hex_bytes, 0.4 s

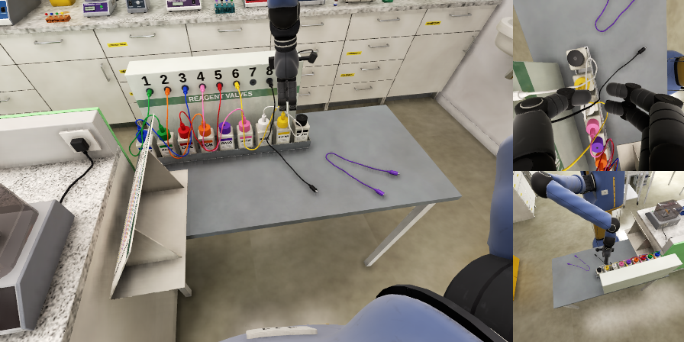R 102 471 680, 13 99 -3, -10 -1 -100, 20, tips 0 -23 159, 15 21 160, -15 20 160. Base. Camera 1506, 0 77 64, 100 0 0

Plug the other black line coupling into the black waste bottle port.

8D499596580E7A51C3DD2800800800800800800800800800800800800
